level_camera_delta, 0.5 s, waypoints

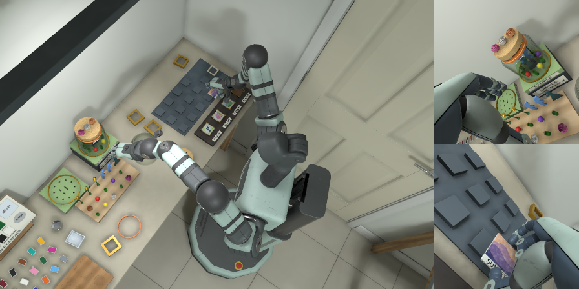R 191 1482 905, 1 100 0, -83 1 56, 26, tips 13 12 91, 13 65 92, 5 37 54, -8 35 49. L -157 1259 474, 0 100 0, 96 0 -28, 81, tips 13 10 103, 18 -89 104, 3 -89 105, -11 -90 102. Base. Camera 1526, 13 91 39, 99 -14 0

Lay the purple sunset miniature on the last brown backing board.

R604500527500501501485t500505499i501495499m500500500r500500500 L501500501500500500500
